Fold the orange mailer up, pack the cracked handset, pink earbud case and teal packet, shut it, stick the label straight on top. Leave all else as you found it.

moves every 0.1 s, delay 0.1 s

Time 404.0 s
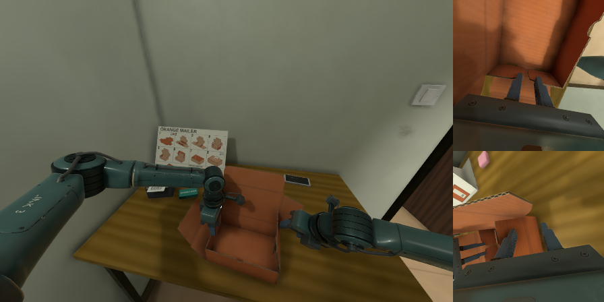C529 R550616327477581554586543474050e626561259 L492627332499600495472495404025e422553316 E511529

R486523505
R489523504498499494500
R491522503495500486500
R492520503494500481500
R495519502493499479500
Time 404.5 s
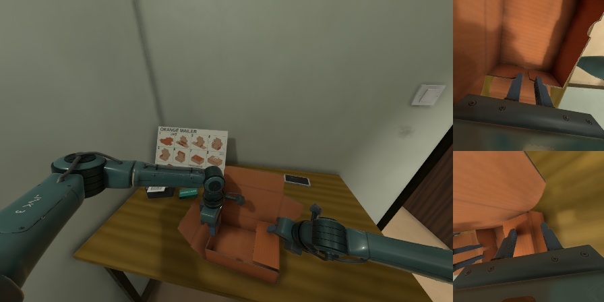C529 R543626329482583553589536473050e617566269 L491627333499600495472495404025e422553316 E511529

R498521501493499478500
R499523501494500479500
R499523501495500484500
R500520501496500490500
R501514500
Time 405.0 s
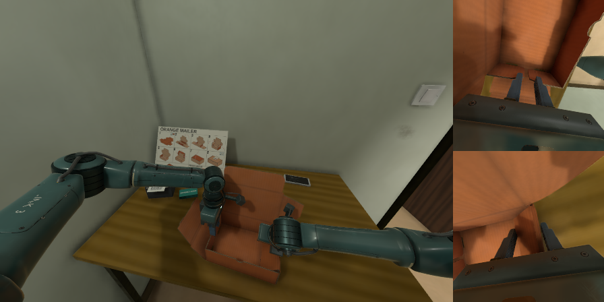C529 R541637329511589544596503471050e603569281 L492627332499600495472495404025e422553316 E511529

hold
hold
R506501499500500500460
R512501497500500500460
R515501497500500499460
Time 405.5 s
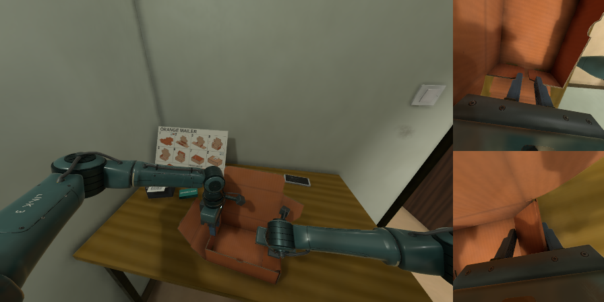C529 R542639329513589543596500472045e604569280 L492627332499600495472495404025e422553316 E511529

R512500498500500500460 L499510499
hold
R505500501
hold
hold
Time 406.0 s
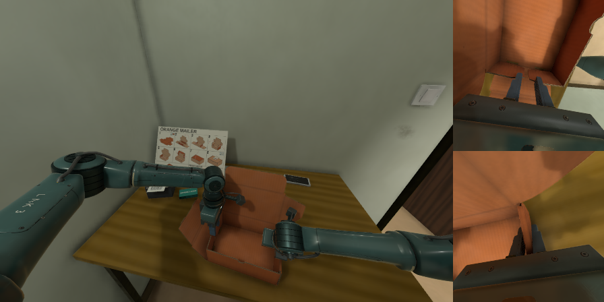C529 R546639328513589543596500471009e607569278 L491627333499600495472495404027e422553316 E511529

hold
R498500502501499499497
hold
R498504502
R497508502
